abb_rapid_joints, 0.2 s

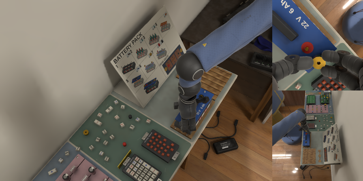R joints 101 44 -118 128 -69 -6 23, 574 -214 93, 0 0 -100, -85 53 0, 13, tips 0 -19 158, 15 16 160, -15 17 160. Torso joints 758. Base. Camera 263 183 1092, 47 -28 -83, -62 -78 -9
MoveAbsJ [101.4,43.6,-118.4,127.7,-68.9,-5.9,23.3], vmax, fine, tool0;
g_MoveTo 13.1;
Set_thumb [0.0,-19.1,157.8];
Set_index [15.2,16.4,159.5];
Set_middle [-15.2,16.7,160.1];
Set_torso [758.4];
Set_base [0.0,0.0,0.0];

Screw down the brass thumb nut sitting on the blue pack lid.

MoveAbsJ [101.3,44.0,-117.6,127.9,-69.6,-5.6,47.1], vmax, fine, tool0;
g_MoveTo 0.3;
Set_thumb [0.0,-14.0,155.1];
Set_index [15.2,12.0,157.7];
Set_middle [-15.2,11.0,157.2];
Set_torso [754.7];
Set_base [0.1,0.1,0.0];
